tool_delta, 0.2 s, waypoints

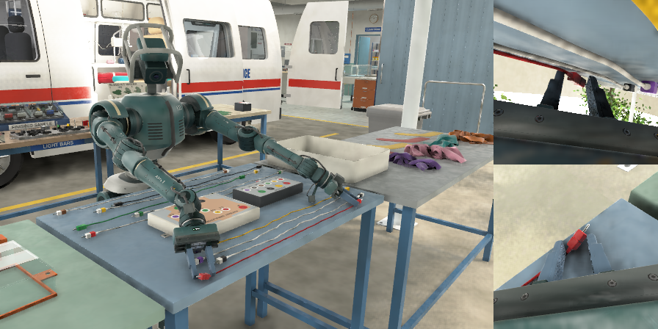R -91 507 929, 28 54 -79, -94 1 -33, 33. L 404 507 1474, 84 54 -12, 15 -2 99, 33. Base. Camera 523, 1 25 97, 100 -2 0

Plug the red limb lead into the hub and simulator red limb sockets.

R498501500499501499494 L503502501500500500494 B499500500
